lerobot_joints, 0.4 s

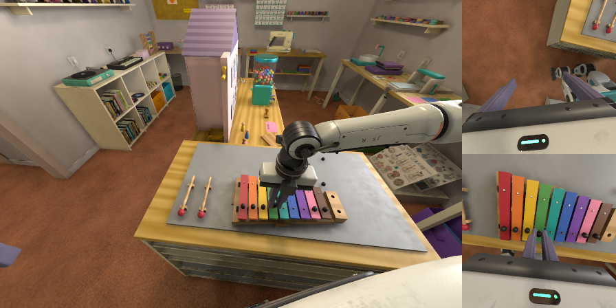R joints 100 55 -112 128 -93 76 92, 351 -214 84, 0 0 -100, -34 -94 0, 14. L joints 128 88 -100 128 109 -111 43, 293 372 259, 0 0 -100, 0 -100 0, 128. Torso joints 365. Base. Head -14 44. Camera 150 -20 538, 70 -17 -69, -24 -97 0
{"right_j1.pos": 100.2, "right_j2.pos": 54.9, "right_j3.pos": -111.5, "right_j4.pos": 127.5, "right_j5.pos": -93.3, "right_j6.pos": 76.1, "right_j7.pos": 91.8, "right_grip.pos": 11, "left_j1.pos": 127.9, "left_j2.pos": 87.7, "left_j3.pos": -100.2, "left_j4.pos": 127.7, "left_j5.pos": 108.9, "left_j6.pos": -110.6, "left_j7.pos": 43.4, "left_grip.pos": 100, "t1.pos": 364.7, "forward.pos": 0.0, "left.pos": 0.0, "turn_left.pos": 0.0, "pan.pos": -14.0, "tilt.pos": 44.0}

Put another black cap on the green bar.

{"right_j1.pos": 99.9, "right_j2.pos": 54.8, "right_j3.pos": -111.7, "right_j4.pos": 127.3, "right_j5.pos": -93.7, "right_j6.pos": 75.8, "right_j7.pos": 91.7, "right_grip.pos": 0, "left_j1.pos": 127.9, "left_j2.pos": 87.6, "left_j3.pos": -100.2, "left_j4.pos": 127.7, "left_j5.pos": 108.9, "left_j6.pos": -110.6, "left_j7.pos": 43.4, "left_grip.pos": 100, "t1.pos": 364.7, "forward.pos": 0.0, "left.pos": 0.0, "turn_left.pos": 0.0, "pan.pos": -14.0, "tilt.pos": 44.0}
